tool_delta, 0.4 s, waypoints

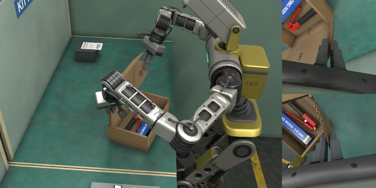R 43 823 1298, -35 91 -23, -50 3 87, 8. L -91 823 977, -9 91 41, -96 3 -27, 8. Base. Camera 1028, 2 60 80, 100 -3 0

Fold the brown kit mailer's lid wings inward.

R515450507483499538534 L486449506483500462534 B500500500
